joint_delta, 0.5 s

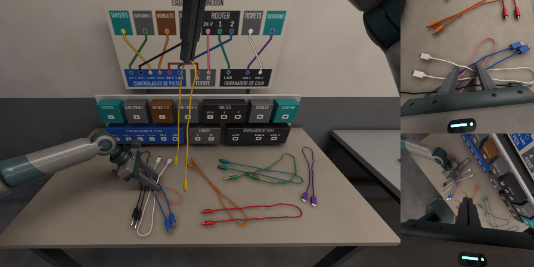R joints 122 13 -74 81 112 -103 30, 553 29 509, 18 19 -97, 73 -69 0, 2. L joints 67 53 -77 106 95 -61 -32, 581 181 21, 5 -53 -84, -98 -18 6, 49. Torso joints 647. Base. Head 0 36. Camera 139 0 589, 81 0 -59, 0 -100 0

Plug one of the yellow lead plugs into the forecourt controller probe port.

R500500500499500500499498 L498498498496500499499501 B500500500
